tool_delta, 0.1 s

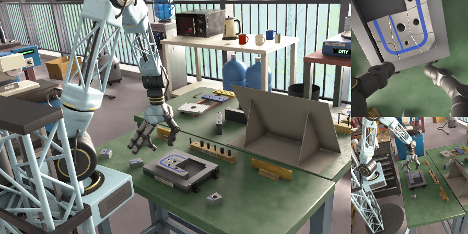R -117 662 1330, 0 100 -5, -91 -2 -42, 49, tips 0 -37 176, 30 125 157, 0 35 178, -30 125 157. Camera 767, -4 38 92, 100 9 0

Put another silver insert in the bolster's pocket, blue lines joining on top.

R437501499499498513501t500500500i500500500m500500500r500500500
